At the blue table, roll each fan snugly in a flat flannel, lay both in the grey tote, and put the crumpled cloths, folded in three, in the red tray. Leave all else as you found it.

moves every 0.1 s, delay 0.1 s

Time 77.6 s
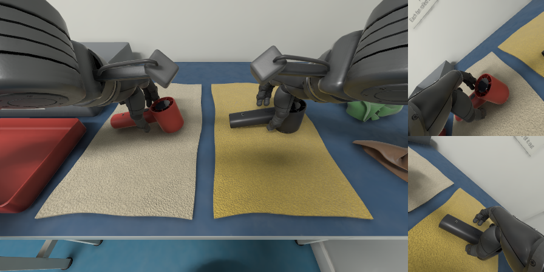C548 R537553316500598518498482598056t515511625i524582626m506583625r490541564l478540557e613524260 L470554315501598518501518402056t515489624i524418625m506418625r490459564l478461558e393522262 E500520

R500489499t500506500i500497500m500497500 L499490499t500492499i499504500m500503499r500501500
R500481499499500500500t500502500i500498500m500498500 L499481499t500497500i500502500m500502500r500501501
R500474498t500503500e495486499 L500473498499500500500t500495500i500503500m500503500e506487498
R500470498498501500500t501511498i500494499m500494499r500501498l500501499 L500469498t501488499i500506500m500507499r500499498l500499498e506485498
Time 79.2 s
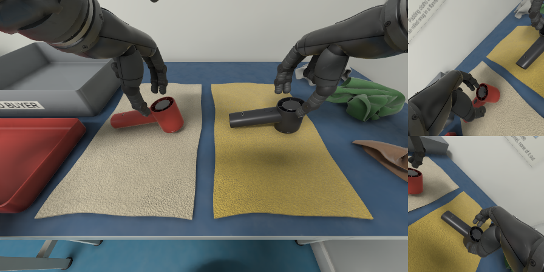C548 R542538307499600509480491598048t515516624i523578625m506578625r490540566l479539559e617520253 L478538308500600508480508402047t515484624i524422625m506422625r490460566l479461559e398514263 E500520

R515501474497482499500 L530501478497521500500e510501508
R515502473497481499500 L530501477497521500500e511502509
R515503472497481499500 L530502476497520501500e513503511
R514503474497482499500 L529502477498519501500e515502511
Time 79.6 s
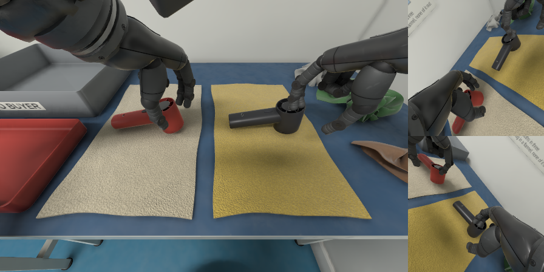C548 R548540297499600505457495590048t515516624i523578625m506578625r490540566l479539559e625526246 L489540300501600504454504411047t515484624i524422625m506422625r490460566l479461559e402514266 E500520

R513503475498484499500 L528502477498519500500e515502510
R511503476498485499500 L525502478498517500500
R510504478498487500500 L522502479498515500500
R508503481498489500500 L519502481498512500500
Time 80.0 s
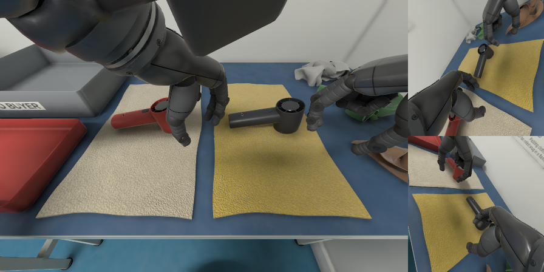C548 R553541288500600502438498578048t515516624i523578625m506578625r490540566l479539559e630531237 L500541291500600501433501425047t515484624i524422625m506422625r490460566l479461559e408514270 E500520

R506504483499491500500 L515503482499510500500
R503505485499494499500 L512504483499508500500
R501506487500496500500 L510505485500506500500
R501507488500497500500 L509507486500505500500
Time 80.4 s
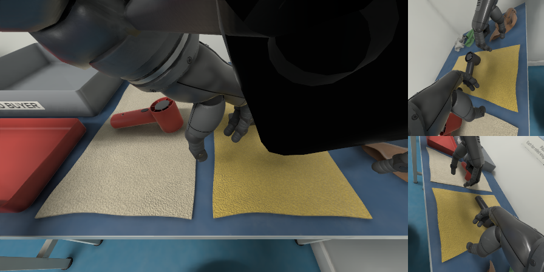C548 R556543281499600500429500570048t515516624i523578625m506578625r490540566l479539559e633534232 L507542284499600500423499436047t515484624i524422625m506422625r490460566l479461559e412515272 E500520

R502508489500497500500 L508509486500504499500
R501510489500497500500 L507511486500504499500
R501512490500497500500 L506513487500504500500
R501513491500497500500 L506515487500504500500
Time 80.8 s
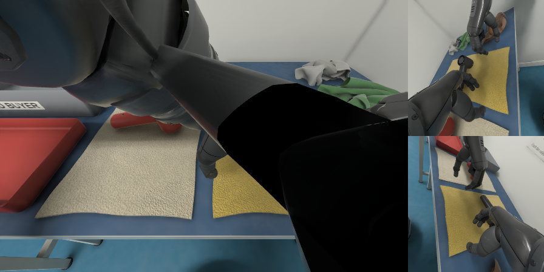C548 R557547277499600500426499567048t515516624i523578625m506578625r490540566l479539559e635536228 L511545279500600500420500440047t515484624i524422625m506422625r490460566l479461559e414516274 E500520

R501514492 L506516488500503500500
R500515492500498500500 L504516488500502500500
R500515493 L503517489500502500500e502505503
R500513494e502502490 L502515490
